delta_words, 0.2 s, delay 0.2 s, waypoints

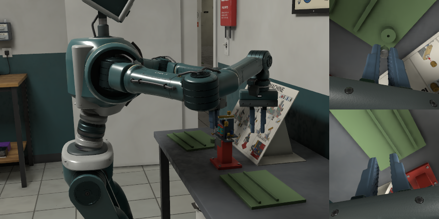R 276 340 1225, 0 100 -1, -99 0 14, 18. L 194 440 1658, 0 100 -1, 73 0 68, 13. Base. Camera 1379, -1 22 98, 100 3 0

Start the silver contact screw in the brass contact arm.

R right 0 L up 46 near 54 ccw 33 close 3 B500500500
